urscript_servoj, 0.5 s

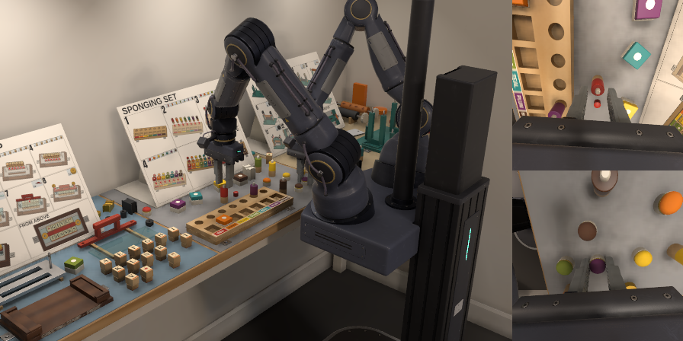R joints -24 42 7 124 -44 33 -25, 322 -42 18, 0 0 -100, 100 9 0, 24. L joints 8 29 11 113 -37 46 -60, 418 213 66, 0 0 -100, 100 0 0, 30. Torso joints 485. Base. Camera -778 1435 840, 61 -69 -40, -75 -66 1
servoj([-0.4273, 0.7305, 0.1166, 2.1654, -0.7611, 0.5681, -0.4313]) # right
rq_move(199) # right
servoj([0.1382, 0.5019, 0.1972, 1.9713, -0.6437, 0.7970, -1.0480]) # left
rq_move(186) # left
set_torso([0.485])
set_base([0.000, 0.000, 0.0000])

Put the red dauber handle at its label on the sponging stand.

rq_move(254) # right
servoj([0.1394, 0.5604, 0.1684, 1.9795, -0.6853, 0.7334, -1.0192]) # left
rq_move(255) # left
set_base([0.000, 0.000, 0.0002])
